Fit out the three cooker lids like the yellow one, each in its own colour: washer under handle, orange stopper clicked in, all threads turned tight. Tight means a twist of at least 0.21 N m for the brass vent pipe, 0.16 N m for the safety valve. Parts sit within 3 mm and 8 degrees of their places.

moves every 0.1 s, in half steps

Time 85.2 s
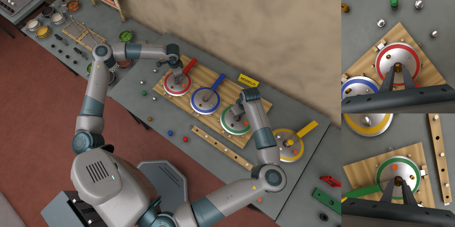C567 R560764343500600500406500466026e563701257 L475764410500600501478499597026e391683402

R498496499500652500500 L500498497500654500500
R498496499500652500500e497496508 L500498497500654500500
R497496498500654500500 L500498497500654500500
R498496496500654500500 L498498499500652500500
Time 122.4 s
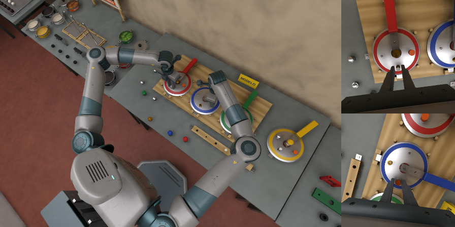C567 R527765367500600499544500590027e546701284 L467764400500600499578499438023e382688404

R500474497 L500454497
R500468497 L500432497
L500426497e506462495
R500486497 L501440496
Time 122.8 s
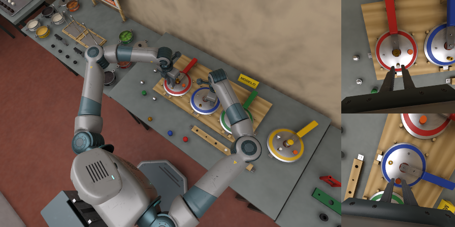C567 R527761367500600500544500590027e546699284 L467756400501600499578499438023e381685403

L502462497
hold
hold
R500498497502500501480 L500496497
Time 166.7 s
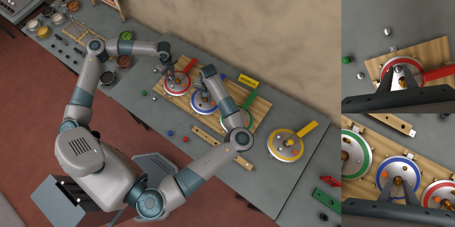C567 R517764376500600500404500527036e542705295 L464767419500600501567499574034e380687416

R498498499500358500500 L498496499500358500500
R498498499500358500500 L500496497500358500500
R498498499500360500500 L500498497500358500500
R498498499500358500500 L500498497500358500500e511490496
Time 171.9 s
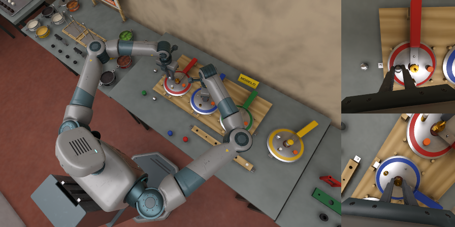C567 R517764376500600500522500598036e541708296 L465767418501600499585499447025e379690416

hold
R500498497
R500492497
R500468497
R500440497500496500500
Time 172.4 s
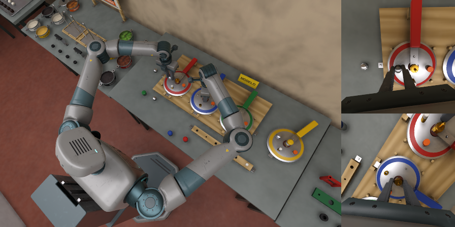C567 R517762376500600500521500598036e541708296 L465767418501600499585499447025e379690416

R500424497500478500500
R498426499500456500500e498442506 Le506504500
R500450497500442500500e499444502 Le506502500
R500472497500442500500e499460502
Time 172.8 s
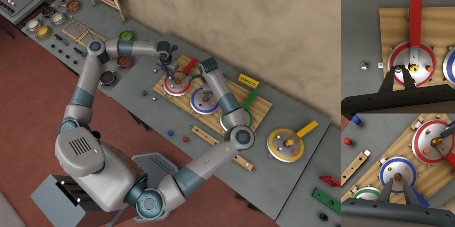C567 R517752376500600500499500600036e541699296 L465767418501600500585499447025e379690416

R500488497500460500500e499478502 L500496497500500500500
Re497494503
hold
hold
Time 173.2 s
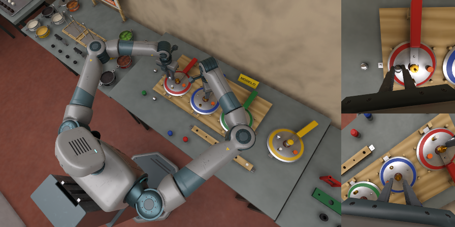C567 R517751376500600500486500599036e541696296 L465767418501600500585499447025e379690416

hold
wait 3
R498500496
R498502496
hold
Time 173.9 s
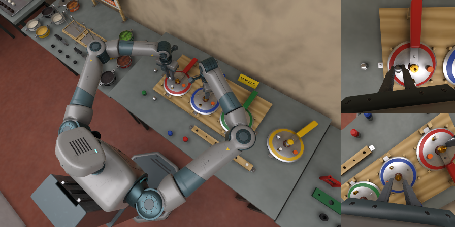C567 R517751376500600500486500599036e541696296 L465767418501600500585499447025e379690416

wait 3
L498496496
hold
L498494493
L498496496500500500510
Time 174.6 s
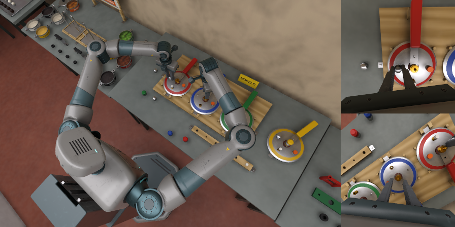C567 R517752376500600500486500599036e541697296 L465767418501600500585499447028e379690416

L498496496500500500509
L500492497
L500470497
L498440499500498500500
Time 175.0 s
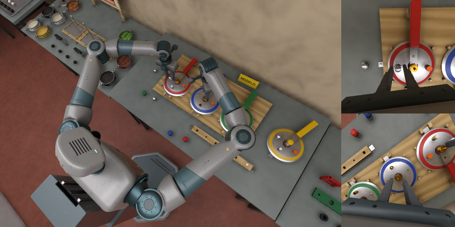C567 R517752376500600500486500599036e541697296 L465765418501600499585499447034e379689416

L495414503500488500500
L488408508500472500507e494450495
L480430517500448500500
L471460525500424500500
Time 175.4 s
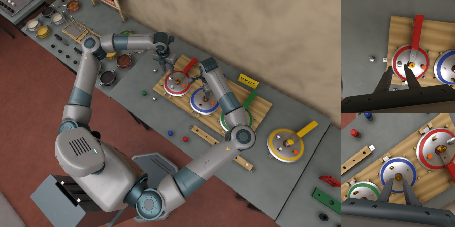C567 R517751376500600500486500599036e541696296 L463752420501600500593499463041e377682415

L462486536500402500500
L456494542500388500500
L454496545500380500500
L452496543500376500500e466494503
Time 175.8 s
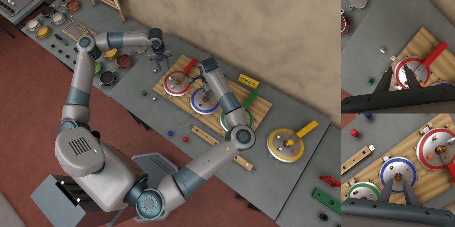C567 R517752376500600500486500599036e541696296 L457751426501600500599499515041e371681416

L452498543500376500500e467490501
L452498543500376500500
L452498543500376500500
L454498542500376500500
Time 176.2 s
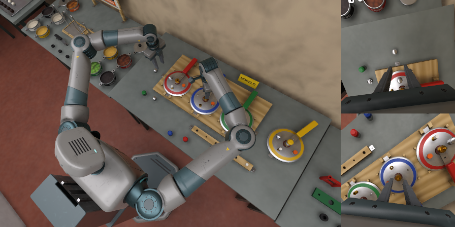C567 R517752376500600500486500599036e542696296 L448751434501600501560499580041e365679416

L456498539500386500500
L464500533500402500500
L471508525500426500500
L479524516500448500500e496506502
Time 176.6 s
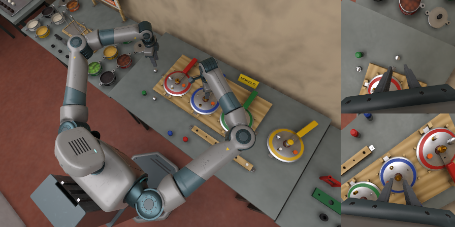C567 R517752376500600500486500599036e542696296 L443752439501600500511500599041e360679416

L477554509
L473578503500486500500
L474576499
L480556499
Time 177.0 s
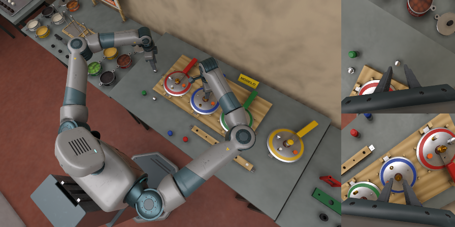C567 R517752376500600500486500599036e541696296 L439763441500600500502500600041e357683417

L490528497
hold
hold
hold
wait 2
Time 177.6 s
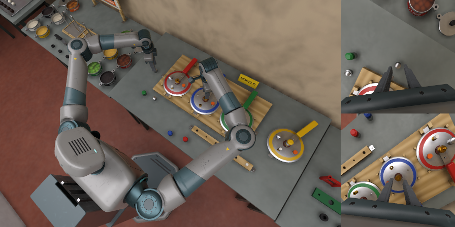C567 R517752376500600500486500599036e541696296 L438766440500600500502500600041e356685417

R483498501500490500500 L483458496
R462498504500476500500 L460422492
R427496511500456500500 L424406487
R396496514500440500500 L395422481
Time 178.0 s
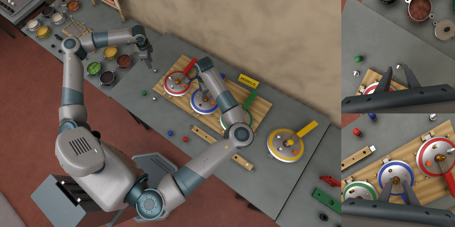C567 R513752377500600500476501597036e540696298 L433757440501600501502499600041e350681416

R367496520500422500500 L379450481
R347498525500412500500 L382474481e395496478
R339500528500404500500 L404490483
R336500525500402503500 L429498487
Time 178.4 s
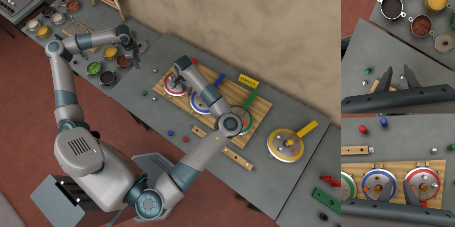C567 R487751382501600499430501571036e531696308 L413751437501600501502499600041e332680413

R336498525500402503500 L461498490
R336498525500402503500 L481498494
R333498526500402500500
R336498525500402500500
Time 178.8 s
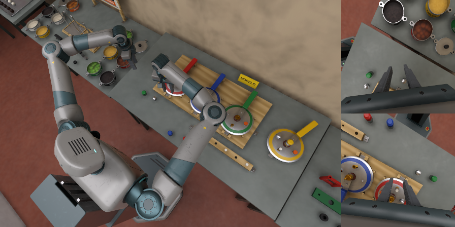C567 R460752387500600499403501524036e517696321 L409751437501600500502500600041e327680412

R350498522502410501500
R371500519502422501500
R405510513502442501500
R434526507502460501500
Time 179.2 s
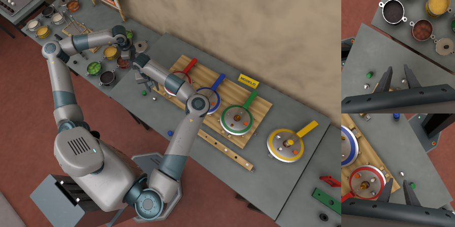C567 R440752390501600500402501483036e502695331 L409751437501600500502500600041e327680412

R464554493502478501500
R486578480
R500574476
R504554480
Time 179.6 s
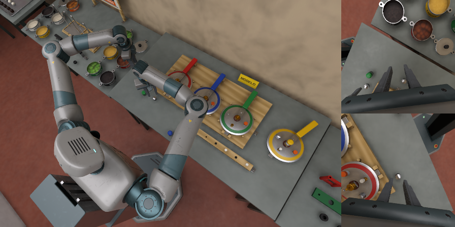C567 R437763388500600500403500476036e500701332 L409751437500600500502500600041e328680412

R503526487
R501510493500500500500
hold
R500498497
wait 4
R503498497 L501498496
hold
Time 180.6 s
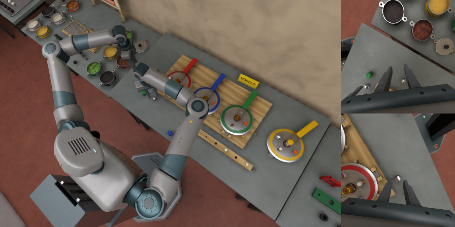C567 R437766387500600500403500476036e501704331 L409751437501600500502500600041e328680412

hold
hold
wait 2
R500520497500486500500 L518512500502486501500
R501542496500472500500 L541528504502470501500
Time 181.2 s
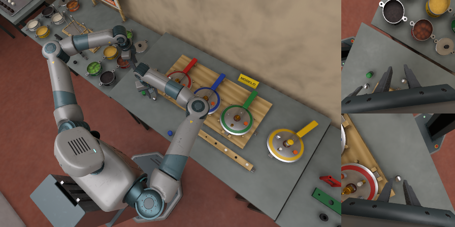C567 R438766387500600500403500475036e501704331 L410751436501600500501500600041e328680412

R501554496500472500500 L579540510500444500500
R503550497 L607546513500424500500
R503534497 L623544516500412500500
R500518497 L620544513502414501500e632508518
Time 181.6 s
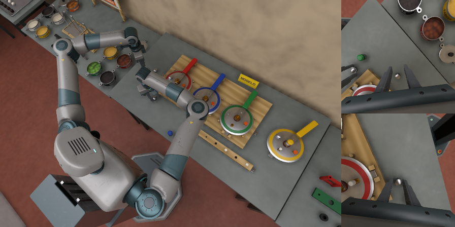C567 R438774387500600500407500463036e502709331 L424759439500600500465500594041e343682416

L599532511503428500500e607504510
R498502496500500500464 L571522506503448500500
L538516501501470498500
L515516497
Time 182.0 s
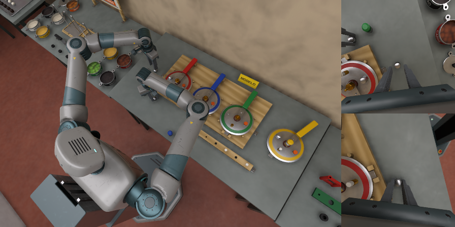C567 R438776387500600500407500463025e501709331 L438764440499600500436499577041e357682417

L504512495
L501508496
R500498497
hold
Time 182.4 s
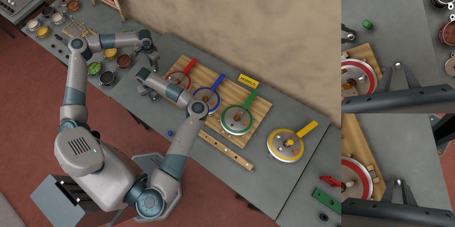C567 R438776387500600500407500463025e501709331 L438766440499600500435499576041e358683417

hold
hold
R500468497 L497520497
R503434497500498500500 L497542497
R518400492500488500500 L497554497
